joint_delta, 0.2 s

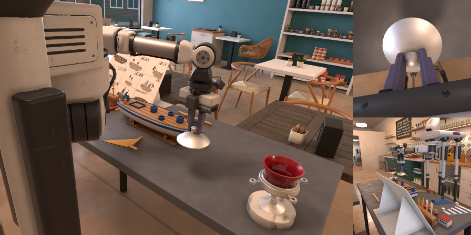R joints -60 102 86 125 78 87 -64, 629 -19 162, -1 1 -100, 0 -100 -1, 21. Torso joints 641. Base. Camera 22 -380 502, 75 53 -40, 61 -79 8

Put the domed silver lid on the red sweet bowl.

R576521482470472504451479
